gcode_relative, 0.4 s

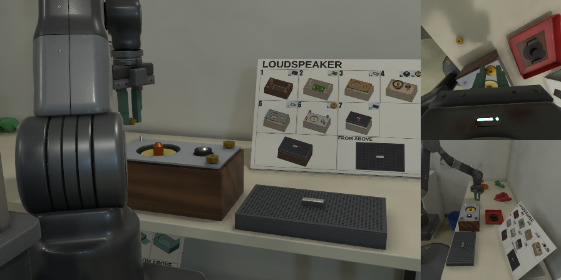R 521 178 159, 0 0 -100, 92 -39 0, 23. Base. Camera -392 -328 381, 91 32 -26, 32 -95 -1

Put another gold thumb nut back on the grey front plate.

G91 G1 X0.7 Y-17.9 Z2.3 A0.2 B0.1 C6.9 S0.2
